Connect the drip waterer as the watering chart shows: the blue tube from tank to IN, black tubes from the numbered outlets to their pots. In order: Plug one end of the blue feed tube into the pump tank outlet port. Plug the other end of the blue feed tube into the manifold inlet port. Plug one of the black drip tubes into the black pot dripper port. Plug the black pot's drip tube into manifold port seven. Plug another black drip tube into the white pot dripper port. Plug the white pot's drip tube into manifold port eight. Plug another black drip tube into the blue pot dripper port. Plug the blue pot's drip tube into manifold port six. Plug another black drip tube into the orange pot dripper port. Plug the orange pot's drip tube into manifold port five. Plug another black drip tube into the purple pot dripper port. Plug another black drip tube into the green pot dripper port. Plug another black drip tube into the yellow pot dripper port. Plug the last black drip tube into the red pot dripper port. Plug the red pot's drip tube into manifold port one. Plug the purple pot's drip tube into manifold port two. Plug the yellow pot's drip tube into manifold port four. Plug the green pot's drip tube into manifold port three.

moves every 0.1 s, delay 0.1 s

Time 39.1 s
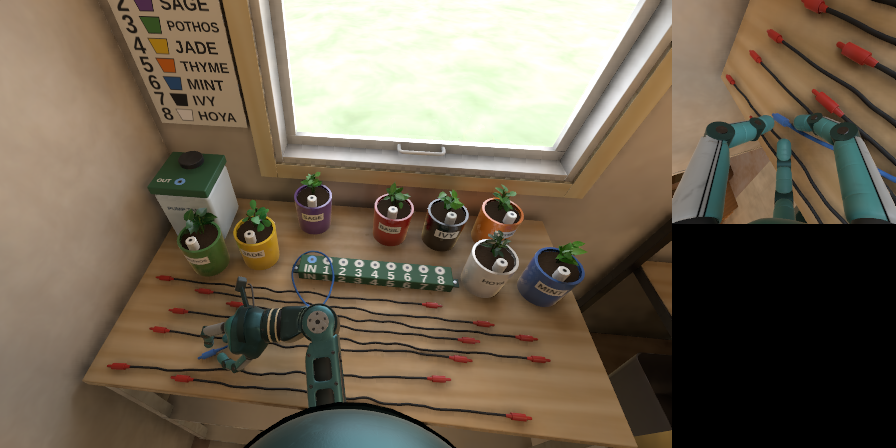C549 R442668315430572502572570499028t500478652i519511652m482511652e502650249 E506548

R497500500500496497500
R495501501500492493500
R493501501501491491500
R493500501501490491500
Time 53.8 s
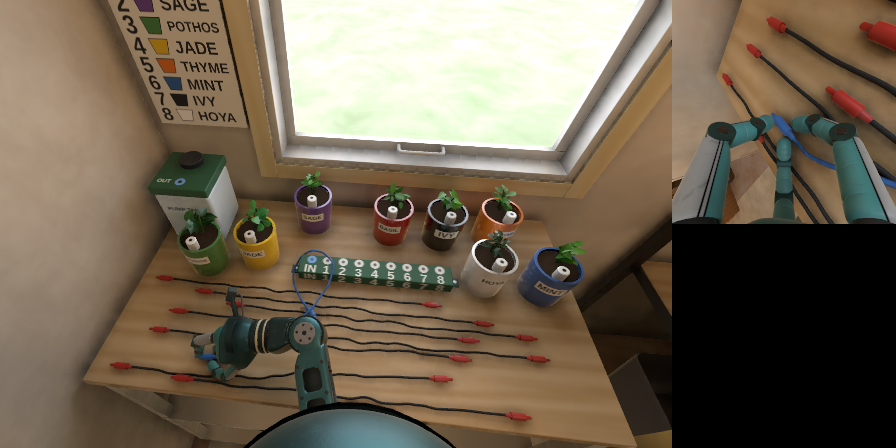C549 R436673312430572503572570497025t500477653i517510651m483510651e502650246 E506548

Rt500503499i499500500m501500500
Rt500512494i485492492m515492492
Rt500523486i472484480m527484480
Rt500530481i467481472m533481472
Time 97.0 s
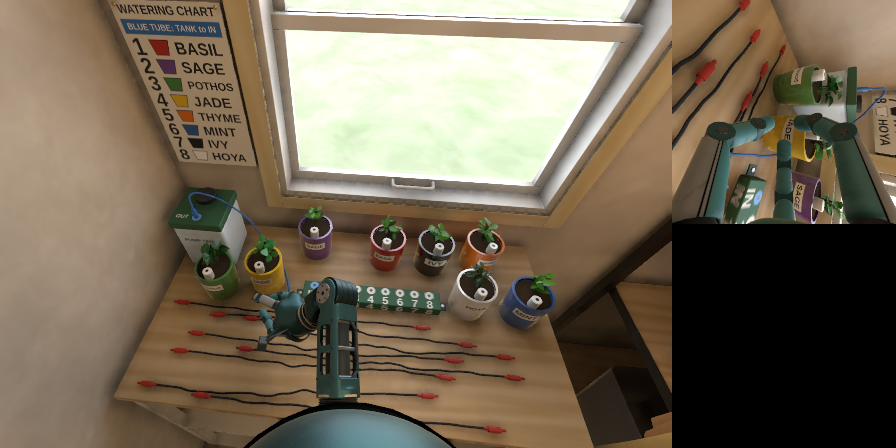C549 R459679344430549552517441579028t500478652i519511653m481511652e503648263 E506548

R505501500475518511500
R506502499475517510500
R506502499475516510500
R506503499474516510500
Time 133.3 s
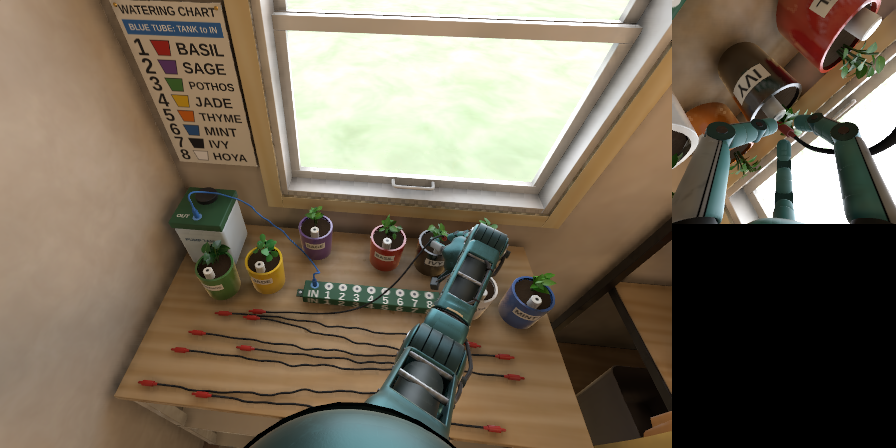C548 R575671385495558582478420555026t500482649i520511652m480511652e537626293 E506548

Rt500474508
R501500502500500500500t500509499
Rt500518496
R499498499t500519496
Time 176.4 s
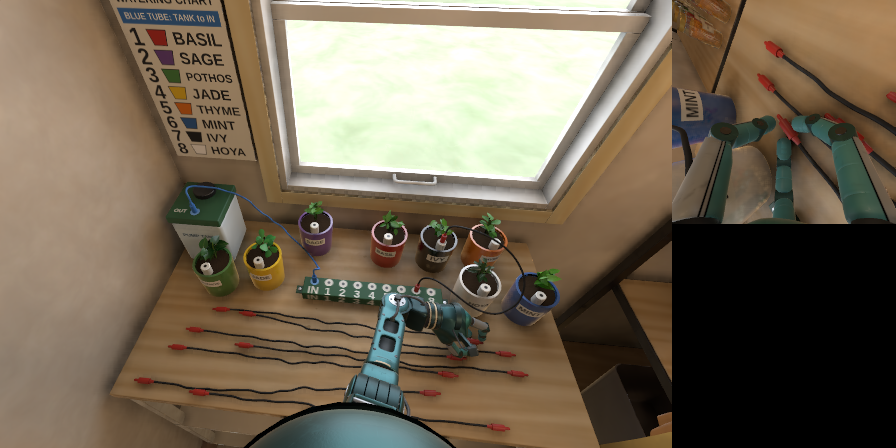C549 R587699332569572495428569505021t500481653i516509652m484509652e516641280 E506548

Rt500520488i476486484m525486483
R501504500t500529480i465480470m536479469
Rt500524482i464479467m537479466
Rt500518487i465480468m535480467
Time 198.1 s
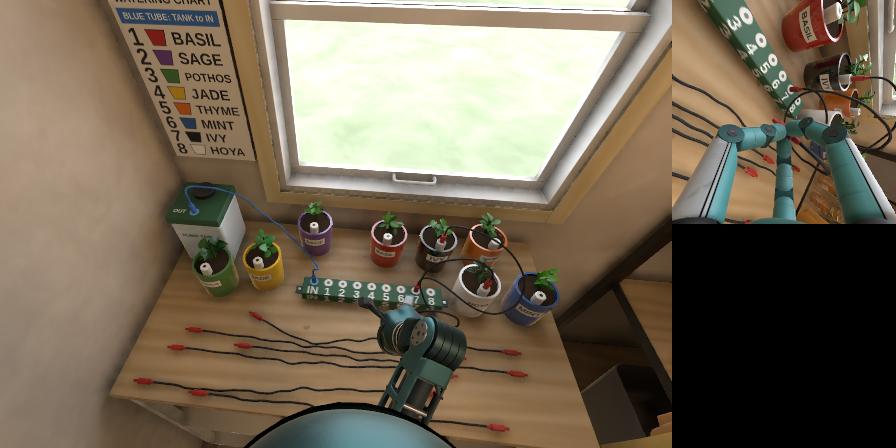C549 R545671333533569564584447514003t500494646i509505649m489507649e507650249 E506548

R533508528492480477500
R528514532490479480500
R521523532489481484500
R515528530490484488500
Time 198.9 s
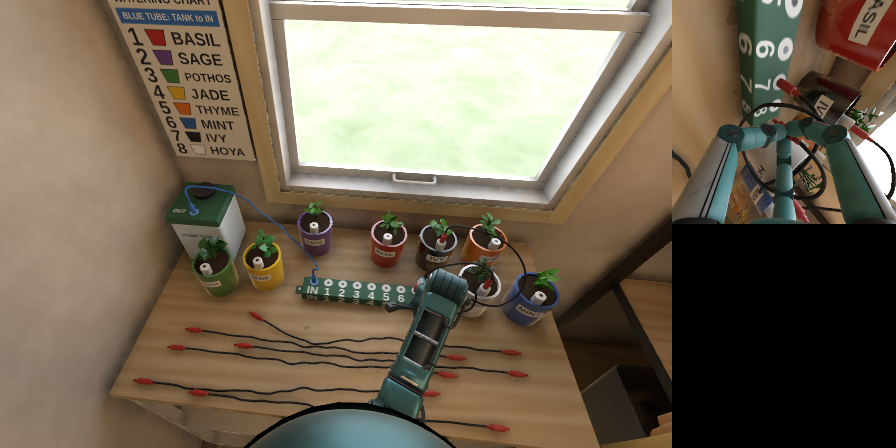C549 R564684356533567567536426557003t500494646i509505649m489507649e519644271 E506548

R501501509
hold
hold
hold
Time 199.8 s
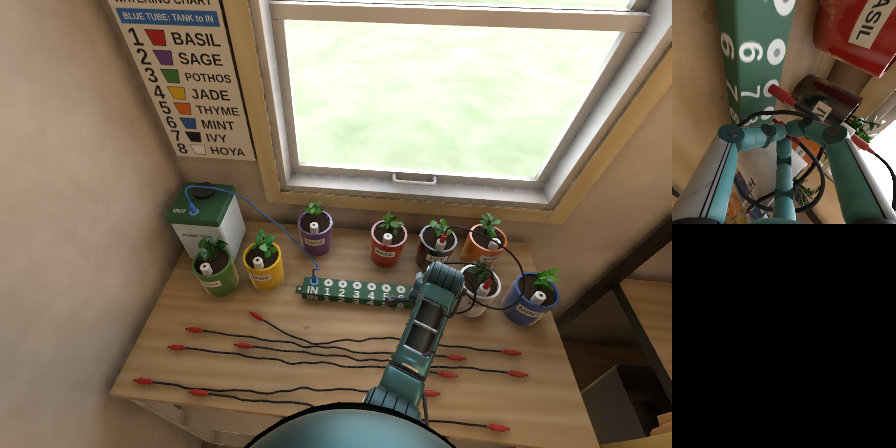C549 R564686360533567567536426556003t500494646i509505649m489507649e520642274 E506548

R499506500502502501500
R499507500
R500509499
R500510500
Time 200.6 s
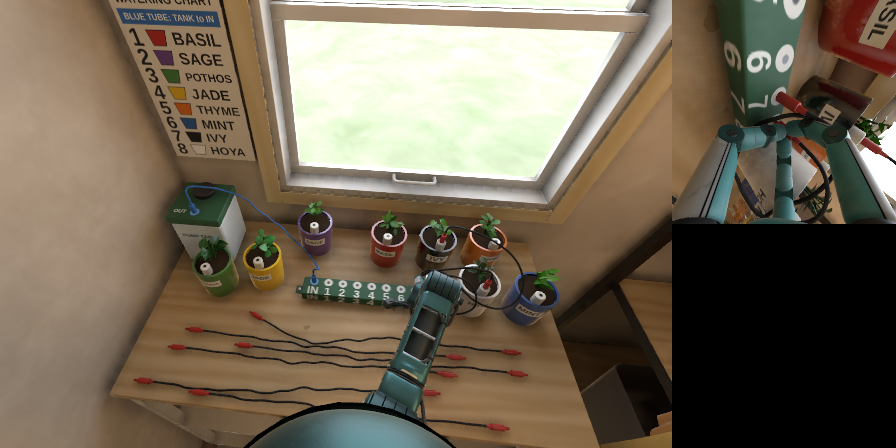C549 R564690361534565568539424553003t500494646i509505649m489507649e520643273 E506548

R500504500
hold
hold
R500508500
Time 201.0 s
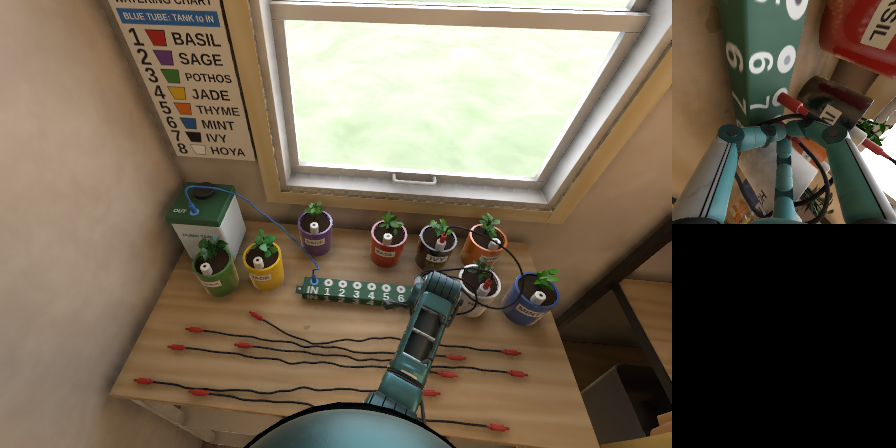C549 R564690360534565568539424553003t500494646i509505649m489507649e520643273 E506548

R500512500
R499515499
R499516499
R499516499
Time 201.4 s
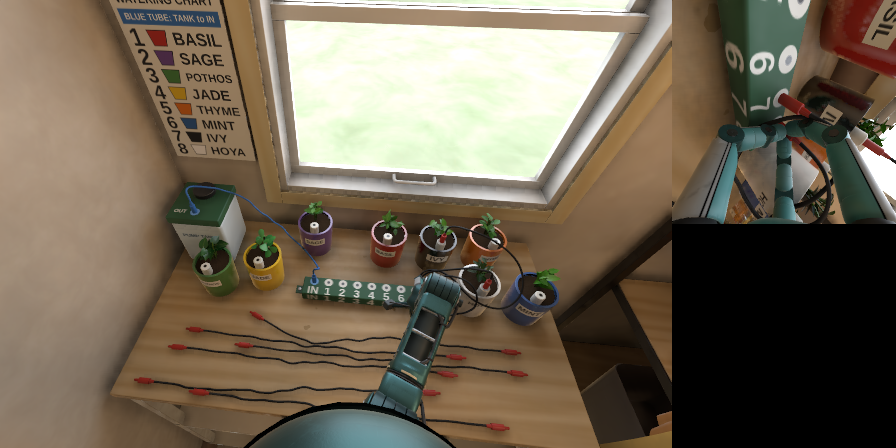C548 R565691361534564569538423552003t500494646i509505649m489506649e520643274 E506548

hold
hold
R499510500t500479508i506503501m493504503
R499507500t500475509i514508504m489507504
R499504500498500501500t500473510i516509505m487507505
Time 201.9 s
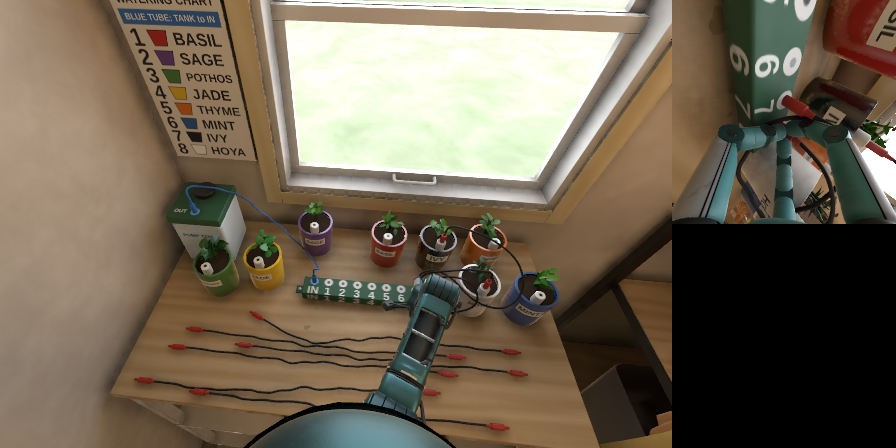C548 R565692361534564569538424552006t500492646i510506649m487507649e520643273 E506548

R499502499t500472509i516509505m489506504
Rt500473508i514508504m499501501
R497506497t500473506i513507503m503498499
R495505494t500474506
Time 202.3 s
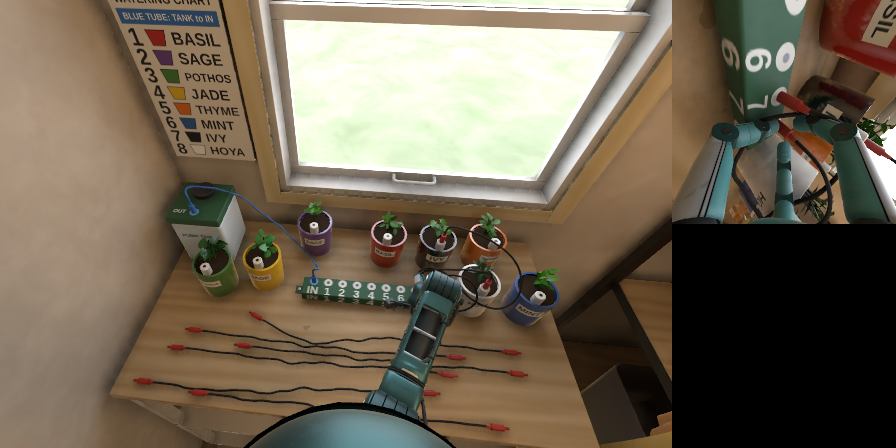C549 R565690361534564569539424552027t500484651i519511652m477513654e520643273 E506548

R493504490t500473506
R491500485t500474505
R489496481t500475505
R488490478i506503502
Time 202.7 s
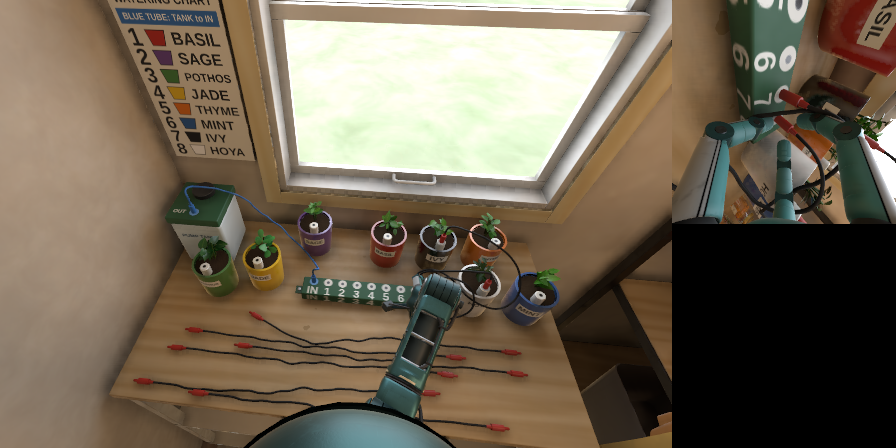C549 R563688357534565569539424553035t500474653i525514654m480512653e518644271 E506548

R487483476t500503500i491495497m508496497
R486473471501498501500t500526491i476486488m520489489
R485466466504495501500t500543482i463478476m531482478
R486466459508490500500t500503499i501501501m493504503
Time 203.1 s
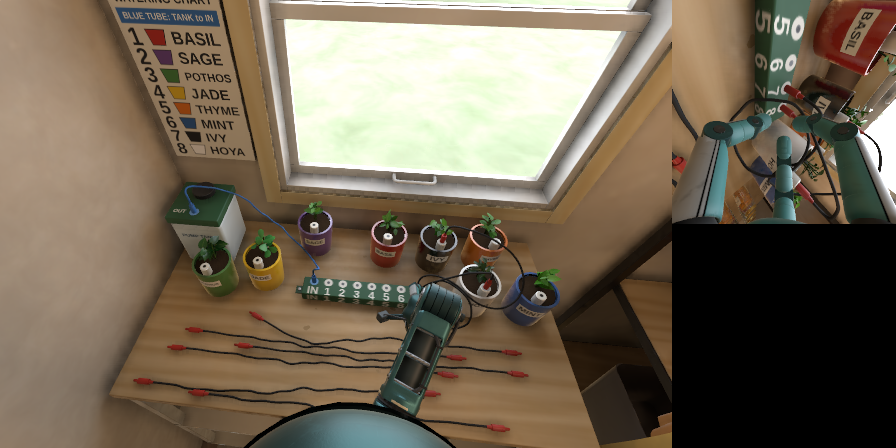C549 R557680346531565569538425553011t500481650i512507648m492505647e514647262 E506548

R489469455512485499500t500489505
R493476452512483496500i512507507
R499482452509483493500
R509491452504486489500
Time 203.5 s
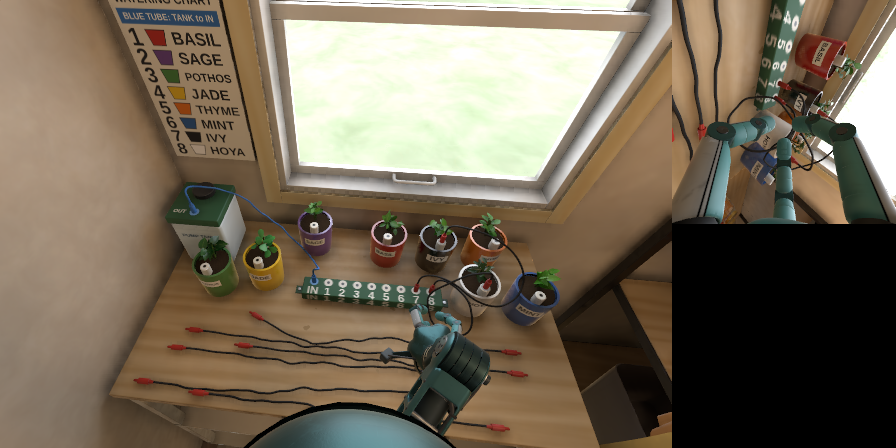C549 R553668328518553583525416548026t500478652i518510652m482510652e507650247 E506548

R517499453498489486500
R525506457491491482500
R531508463486492478500
R533506472483492476500
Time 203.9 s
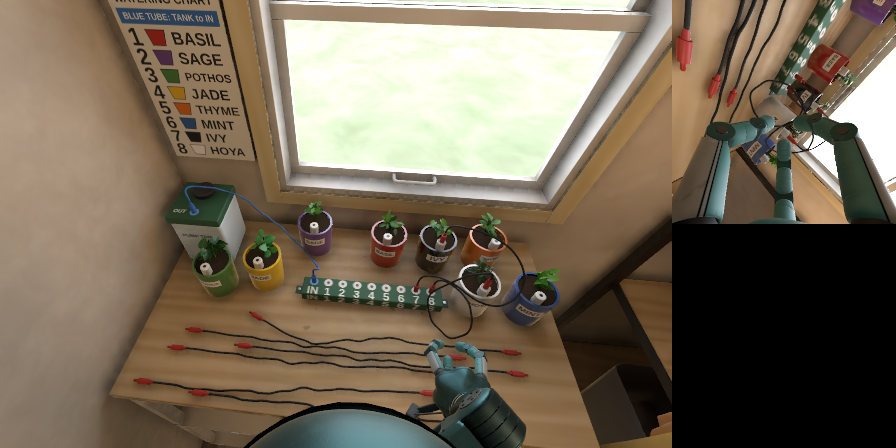C549 R561668309515554583499416555028t500478652i519511652m481511652e500650241 E506548

R532504481481491475500
R530502488480490475500
R527502493479489476500
R525502497478488478500
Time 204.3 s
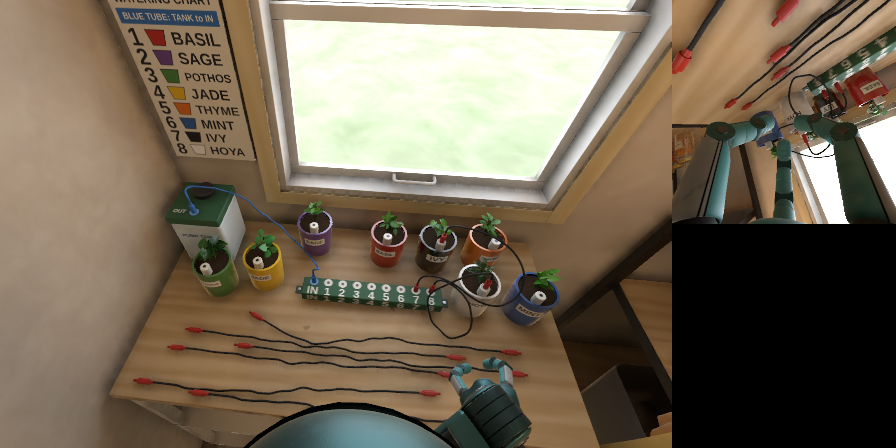C549 R574670301526567569464440571028t500478652i519511652m481511652e502650242 E506548

R523503501477488479500
R521504504477487481500
R519505507476487482500
R517507508475487483500
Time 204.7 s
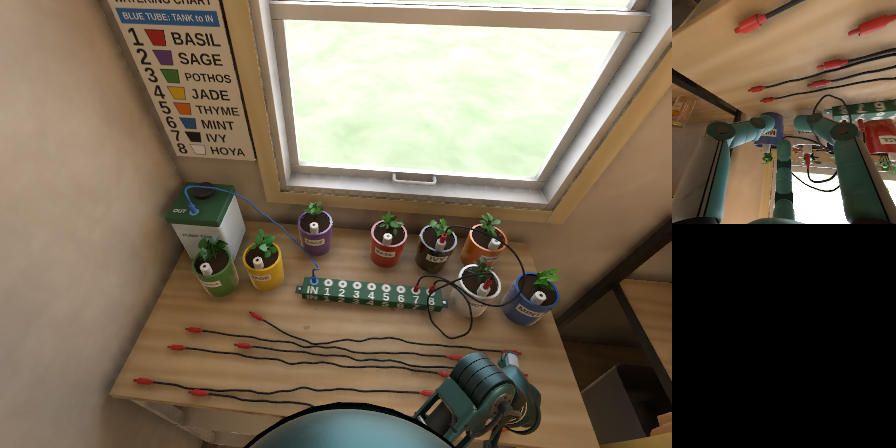C549 R584672301535579551438479575028t500478652i519511652m481511652e506650246 E506548

R516508510475487484500
R515510513475486485500
R513511515474486485500
R511512517474486485500
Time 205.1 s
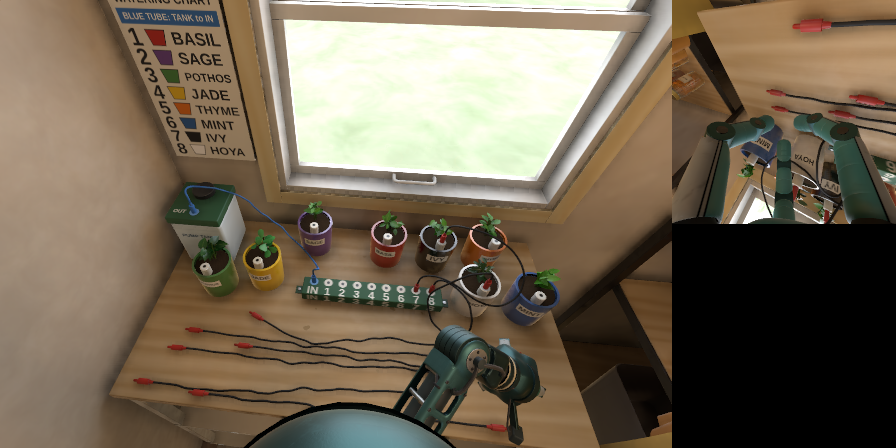C549 R591675305546584528424521561028t500478652i519511652m481511652e510650251 E506548

R510513519475486485500
R508515522475486486500
R506517524475485487500
R505517526479485488500
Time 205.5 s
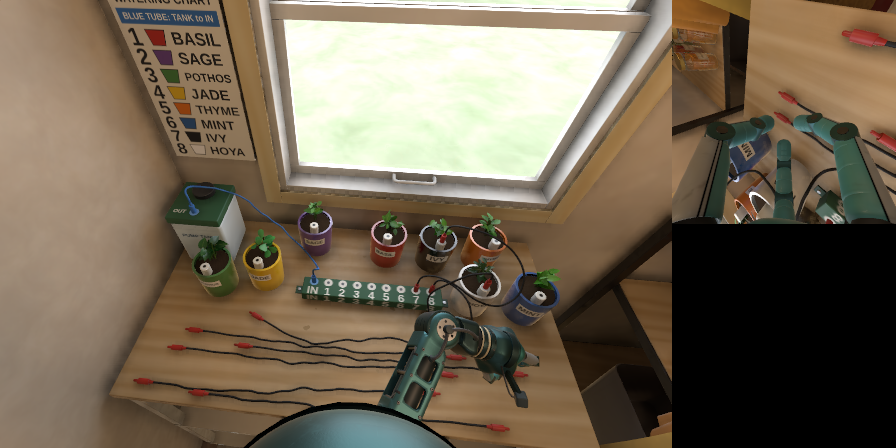C549 R595681313559580507422555530028t500478652i519511652m481511652e512649257 E506548

R504518526482486490500
R503519522487489493500
R503519516492492496500
R503516508497496498500
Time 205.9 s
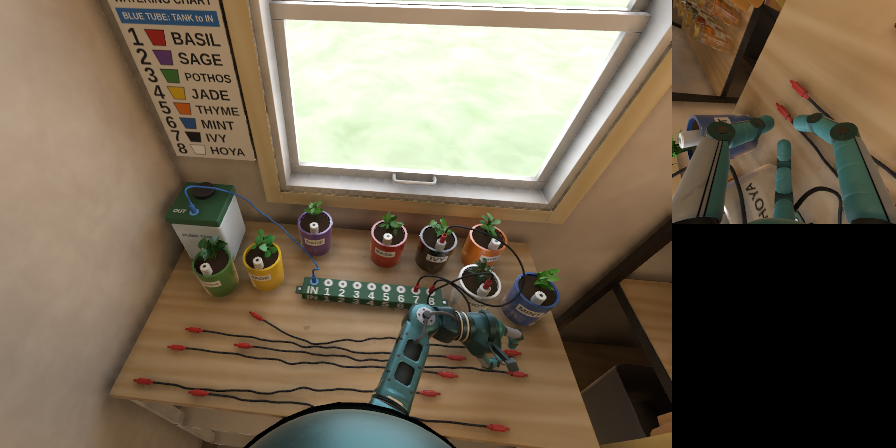C549 R597689323569573500427569501028t500478652i519511652m481511652e514647264 E506548

R503512501
R502507498
hold
hold
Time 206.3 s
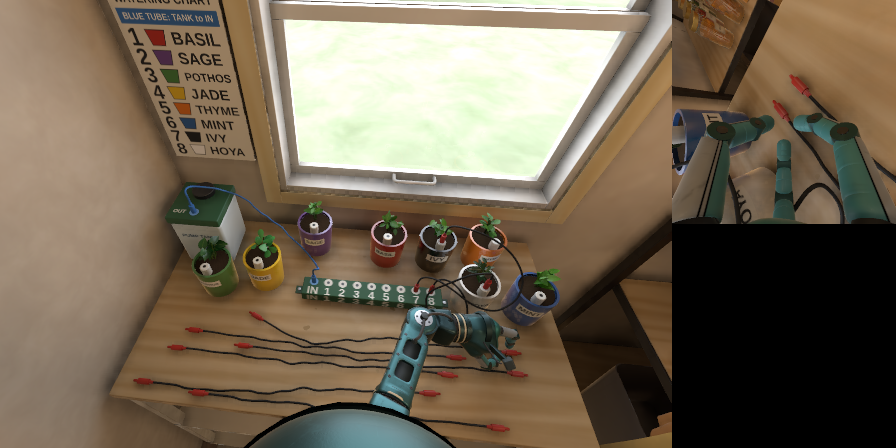C549 R598693324570572501428570499028t500478652i519511652m481511652e515646267 E506548

hold
hold
hold
hold
R507505500
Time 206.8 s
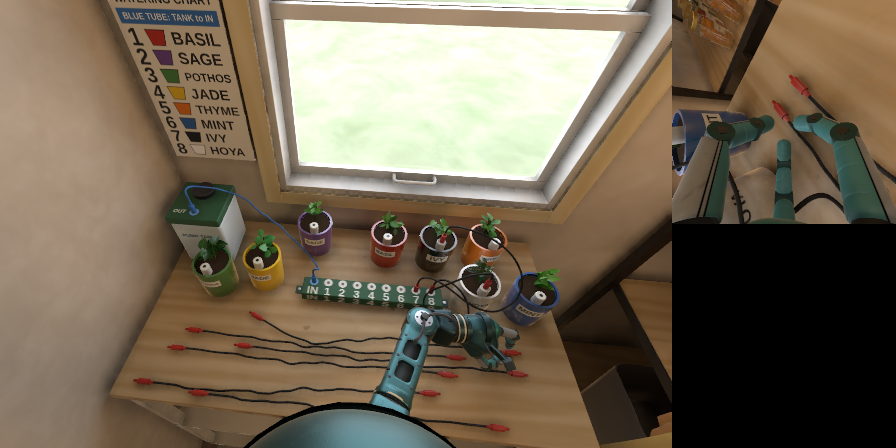C549 R598693324569572501428569499028t500478652i519511652m481511652e515646267 E506548

R514509501
R518510501501499500500
R518510501
R515511500
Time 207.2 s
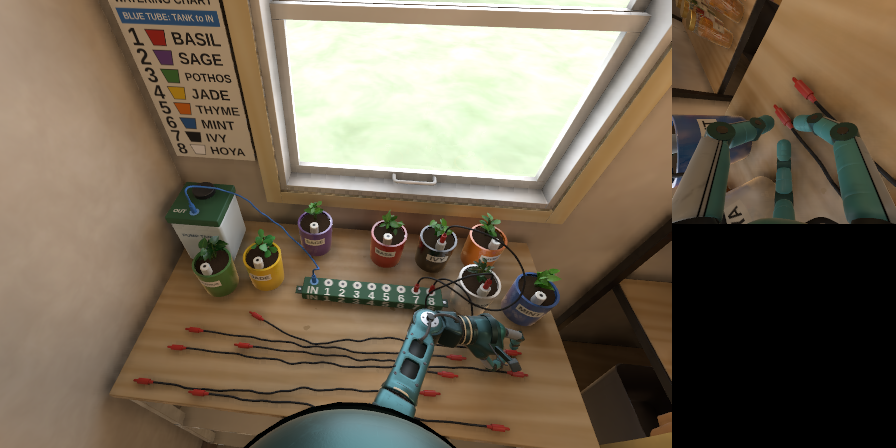C549 R603696324570572501428570499028t500478652i519511652m481511652e518645269 E506548

R512509500
R508508500
R505507500
R502507500500500501500
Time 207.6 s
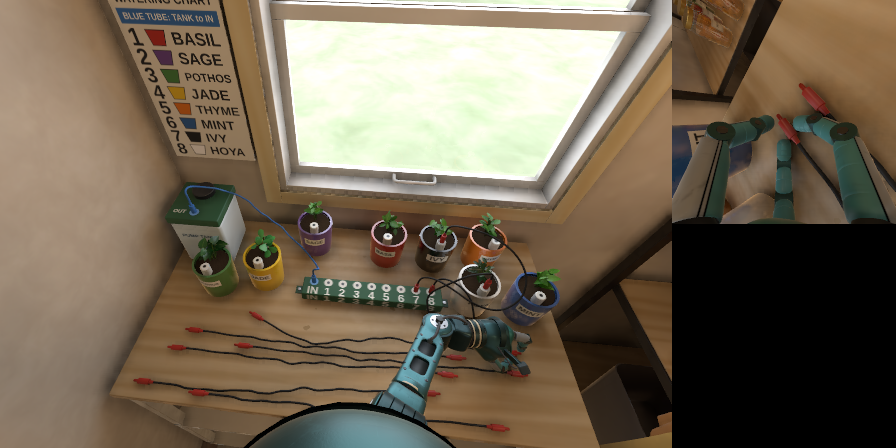C549 R608699324570572502428570499027t500478652i518511652m482511652e523642273 E506548

hold
Ri503502502
Rm497502502
Rt500502500i501501502m499500502
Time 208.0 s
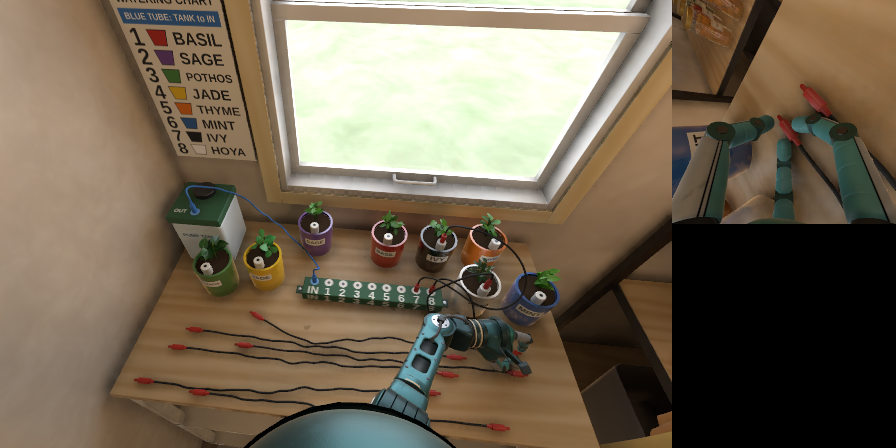C549 R609700325570572502428570499025t500478652i517510651m483510651e524642274 E506548

Rt500504500i499499501m502499501
Rt500504500i498499501m502499501
Rt500504500i498499501m503499501
Rt500504500i499499501m502499501
Rt500504500i503502501m498501501
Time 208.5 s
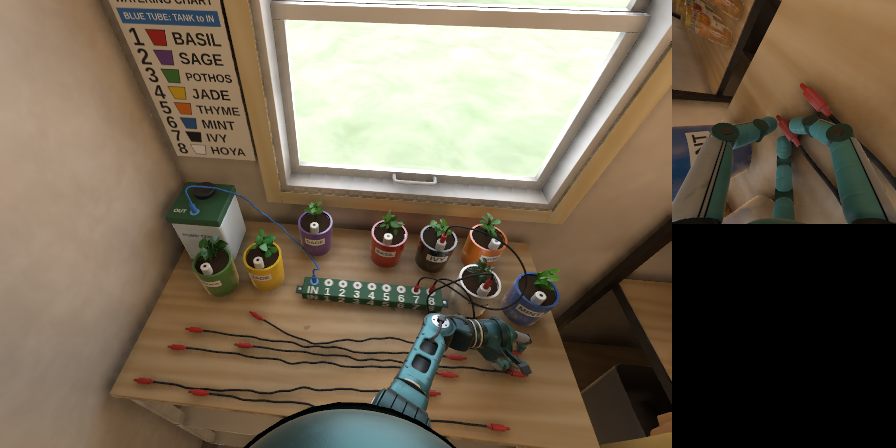C549 R609700325569572502428570499017t500482652i514508651m486508651e523642274 E506548

Rt500504500i503502501
Rt500504500
Rt500502499i499499500m502499500
Rt500511494i486492493m515491492
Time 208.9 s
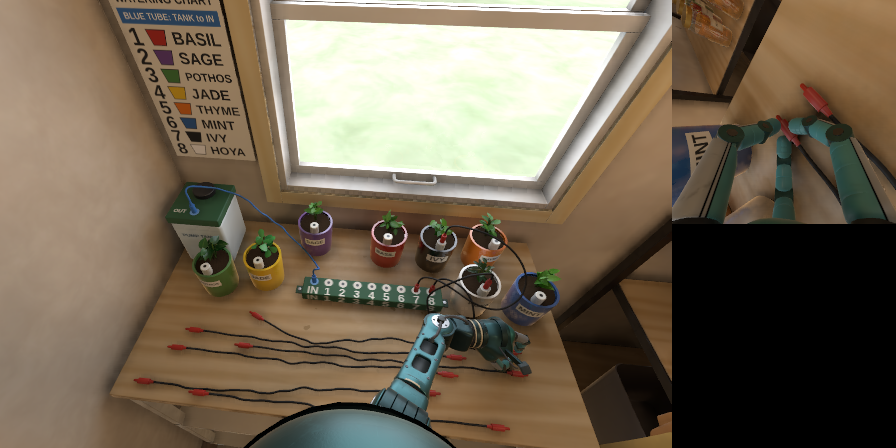C549 R609700325569572502428570499013t500487652i514508651m487508651e523642274 E506548

Rt500521486i473484481m528484480
Rt500527480i465480469m535480468
Rt500521484i465480469m535480468
Rt500517488i466480468m534481468
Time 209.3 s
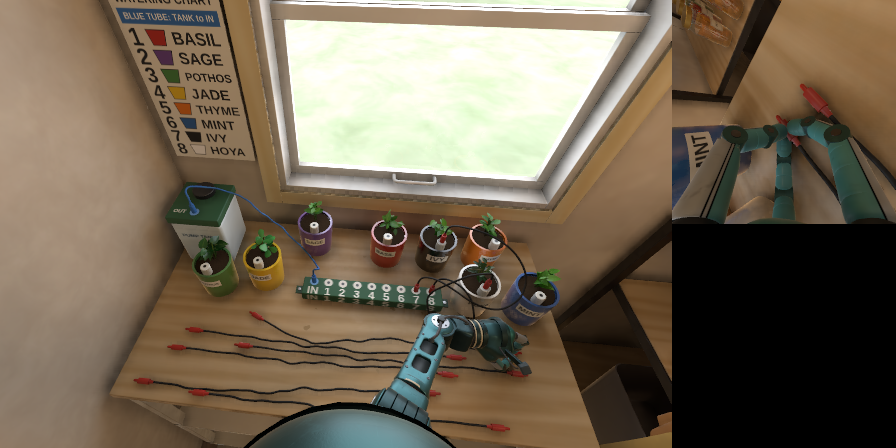C549 R609700324570572502428570499002t500497646i511507650m490506650e523642274 E506548

Rt500514491m534481468
Ri465481468m534481468
Rt500513492i465481468m534481468
R499505499t500497499
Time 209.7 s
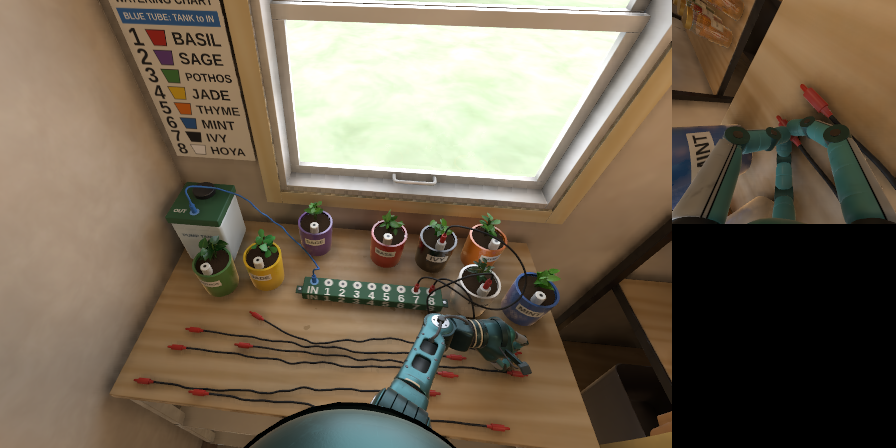C549 R609700324570572502428570499000t500500645i511506650m490506650e524642274 E506548

Rt500492499m534480467
Rt500489499
Rt500497501
Rt500502501
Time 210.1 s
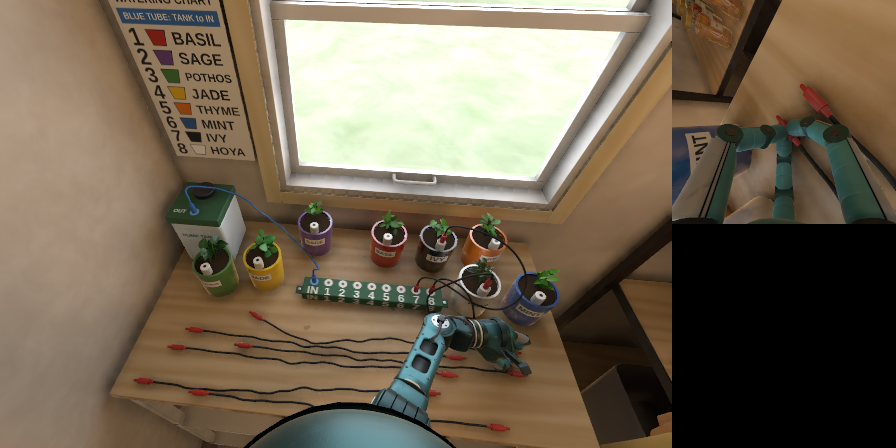C549 R609700324570572502428570499004t500493644i511506650m491505650e523642274 E506548

Rt500505501
hold
hold
hold
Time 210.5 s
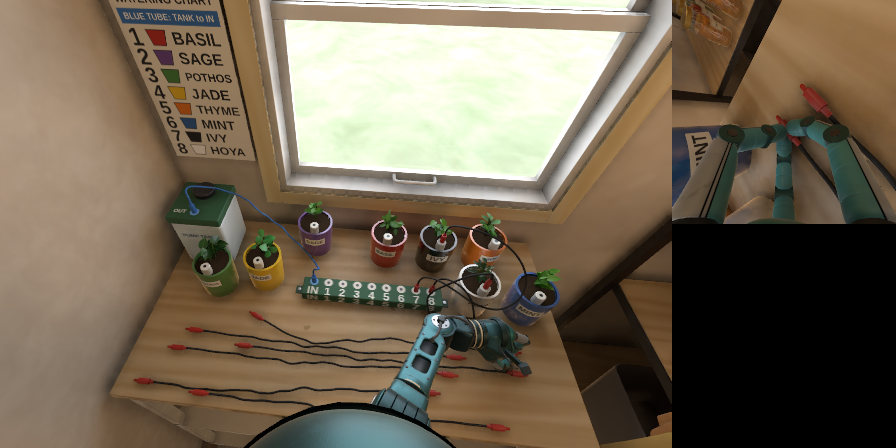C549 R609700324569572502428570499003t500495646i511506650m491505650e523642274 E506548

hold
R498499500
R497493500
R498483497501501501500
R501475492504504502500
R505471482509510505500
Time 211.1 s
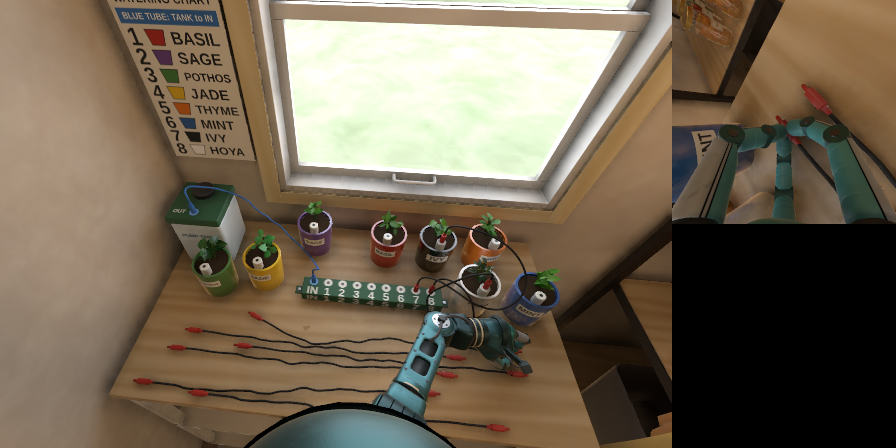C549 R608697324569573502427569499003t500495646i511506650m491505650e521643271 E506548

R509469475515515508500
R512470474519517511500
R513473477520517514500
R513475481520517515500
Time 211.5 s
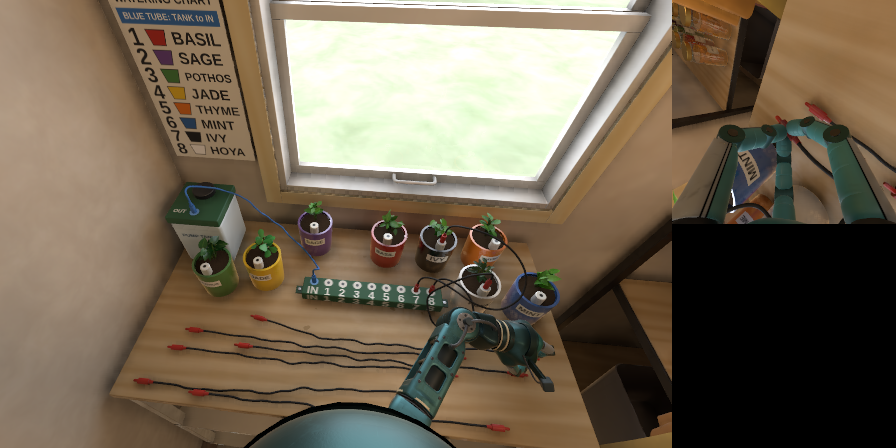C549 R611685315561579505423558526003t500495646i511506650m491505650e521645265 E506548

R513477485521516516500
R513481489521515518500
R513483493521513519500
R512484497520512521500
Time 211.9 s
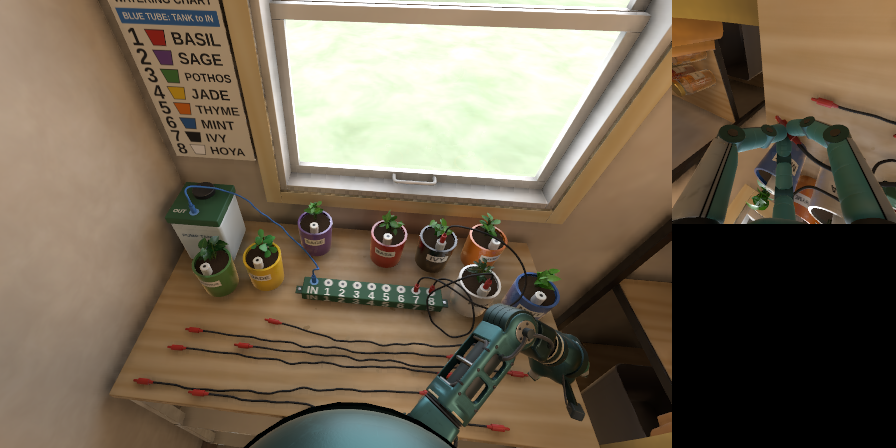C549 R616675309544588519422526557003t500495646i511506650m491505650e529643265 E506548

R512484499520510522500
R512482503520508523500
R512478507519506524500
R514472512519508523500
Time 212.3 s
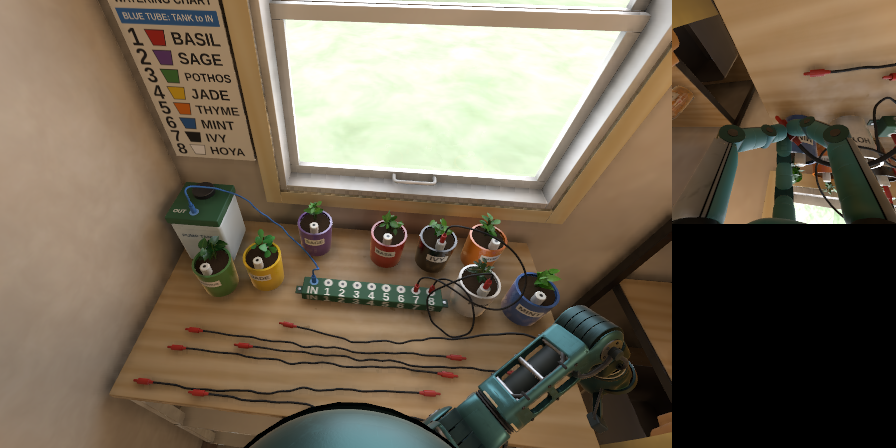C549 R620669309520589541431484570003t500495646i511506650m491505650e543637266 E506548

R516468515519511522500
R515470521517516520500
R512474528515520519500
R505482536512521517500
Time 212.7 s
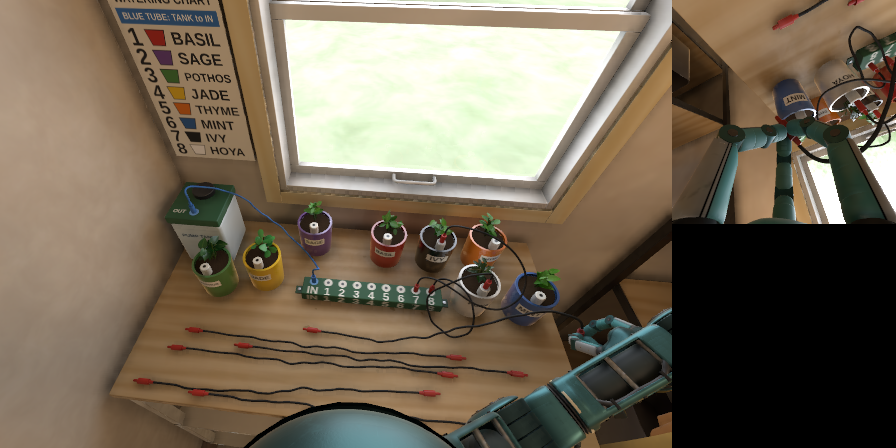C549 R626656316502578562453446570003t500495646i511506650m491505650e559624268 E506548

R499491541509521515500
R492501544506519513500
R489509542504516511500
R488515533503511507500
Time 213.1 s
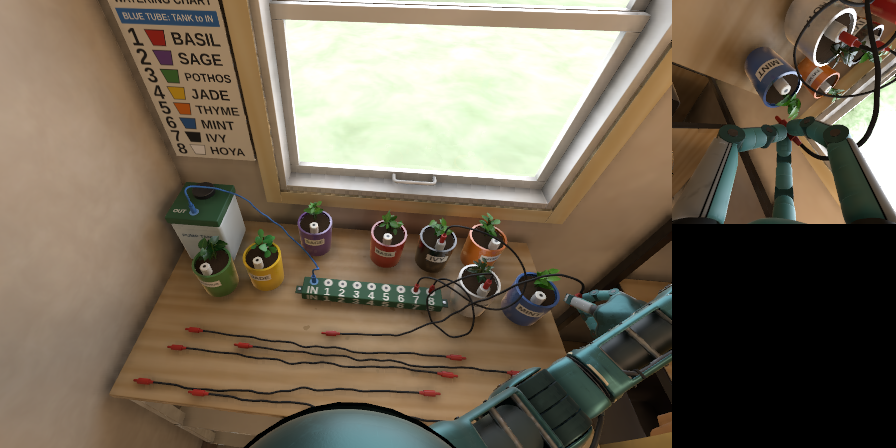C549 R626652333505569572489429570003t500495646i511506650m491505650e564615274 E506548

R490519522502506504500
R494520510
R499515502
R501509498
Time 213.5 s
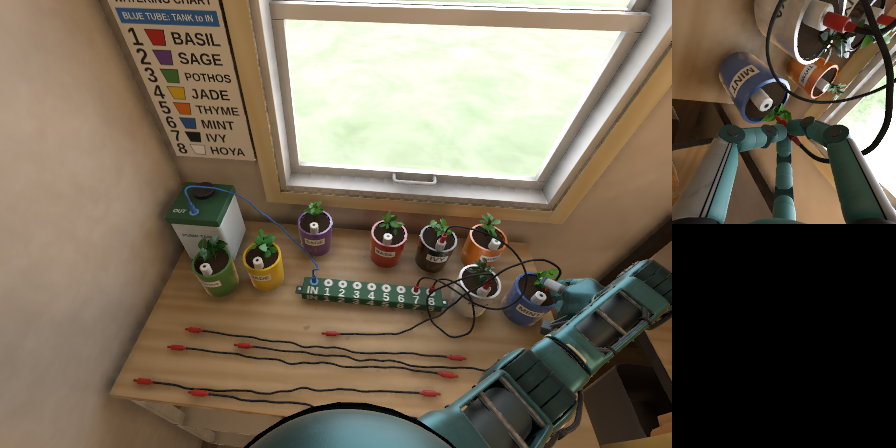C549 R622659343508568573502427568003t500495646i511506650m491505650e562615279 E506548

hold
hold
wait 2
R499503500501501501500
R500506500502501501500
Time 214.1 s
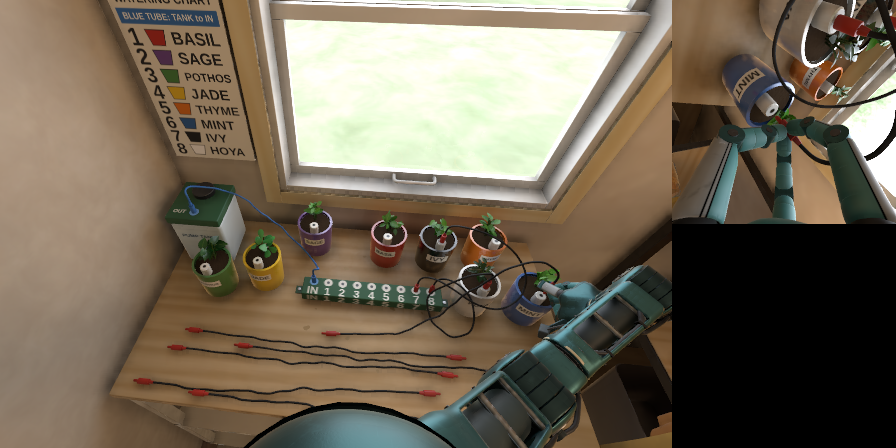C549 R623661343508568573501427568003t500495646i511506650m491505650e562615278 E506548

R500508499
R500508500501500500500
R500509500
R500508500
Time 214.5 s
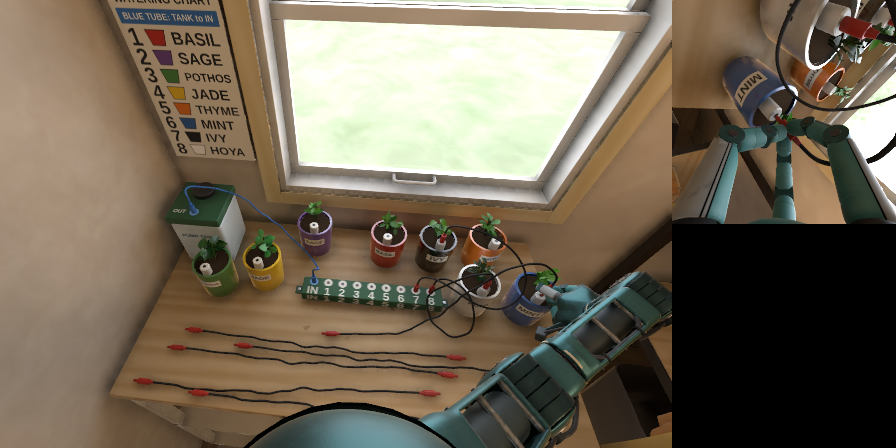C549 R623664343508566574503425566003t500495646i511506650m491505650e562616278 E506548

R499506499
hold
hold
R500508499
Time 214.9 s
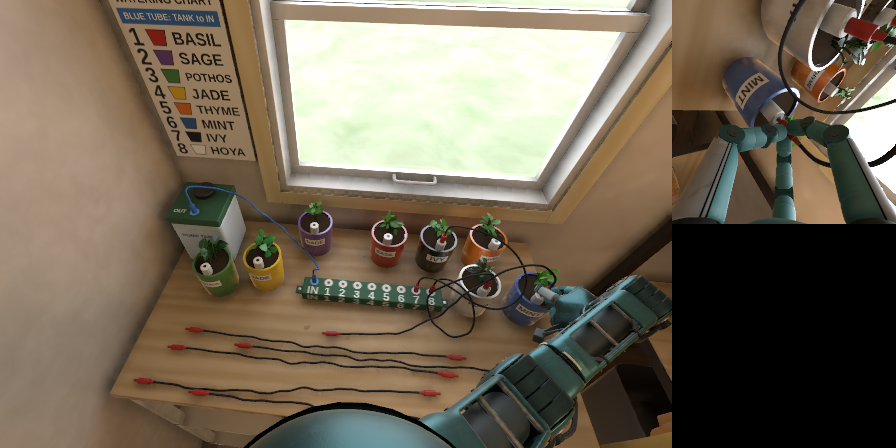C549 R623665343508566575502425566003t500495646i511506650m490506650e562616278 E506548

R500511499
R499513499
R499514499
hold
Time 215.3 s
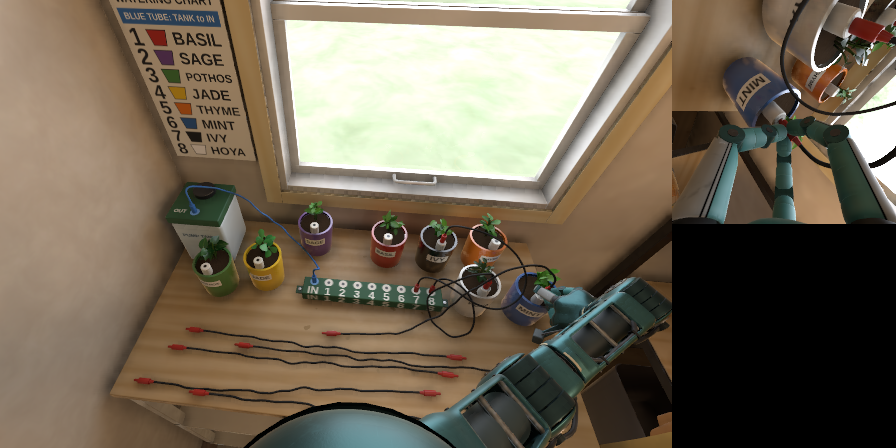C549 R623666343508565575502424565003t500495646i511506650m491505650e563616278 E506548

R500511500
hold
hold
R499508499i480489487m520489486
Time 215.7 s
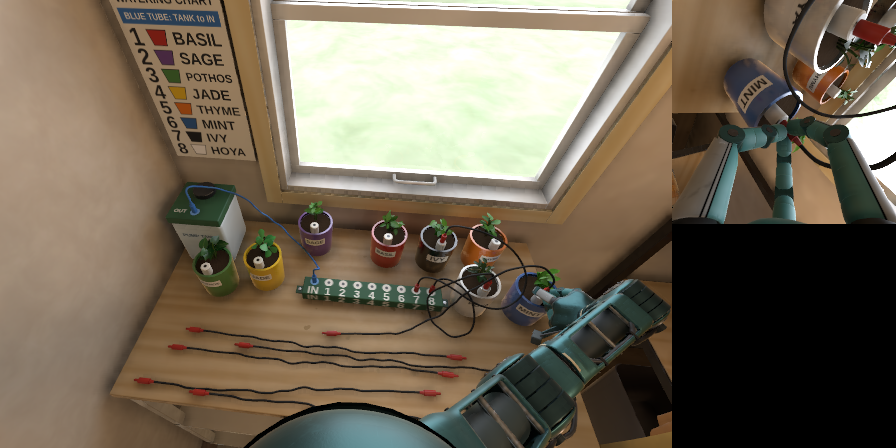C549 R623667343508565576502424565003t500495646i511506650m491505650e562616278 E506548

R499507499i499500500m501500500
R500505499t500499500i501500500m499500500
R500503500t500498500i501501500m499501500
Rt500497501i502501500m498501500
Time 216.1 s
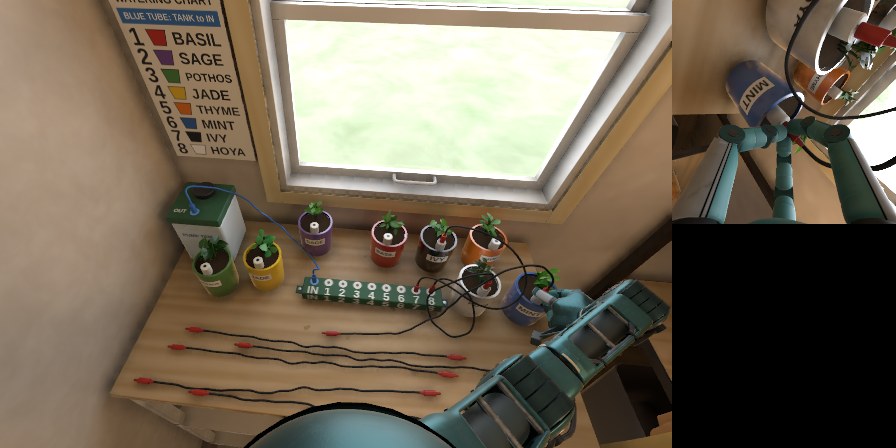C549 R623668343508566575503425566004t500495646i512507650m490506650e562616278 E506548

R500499501t500497500i502501500m497502500
R499498497i502501500m497502500
R499495493i502501500
R498492486t500497502m497502501
